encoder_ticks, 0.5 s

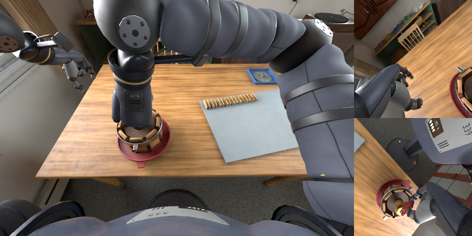R joints 103 4 -72 111 103 -90 -80, 344 101 305, 61 29 -74, -78 1 -63, 9, tips 16 30 124, 17 63 126, 7 45 62, -10 43 56, -22 42 51. L joints 119 76 -100 121 79 -75 44, 488 321 283, 0 0 -100, -100 3 0, 39, tips 15 -10 124, 15 -84 125, 7 -44 74, -9 -40 66, -21 -39 60. Torso joints 616. Base. Camera 124 2 568, 60 1 -80, 2 -100 0
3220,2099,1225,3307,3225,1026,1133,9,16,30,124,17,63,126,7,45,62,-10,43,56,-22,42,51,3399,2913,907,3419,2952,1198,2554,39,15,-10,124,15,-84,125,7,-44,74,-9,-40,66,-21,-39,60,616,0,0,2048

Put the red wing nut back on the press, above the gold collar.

3220,2116,1218,3360,3156,1041,1067,0,19,53,116,19,40,117,7,45,62,-10,43,56,-21,42,51,3399,2914,907,3420,2952,1198,2554,39,15,-9,124,15,-84,125,7,-44,73,-10,-41,66,-21,-39,60,616,0,0,2048
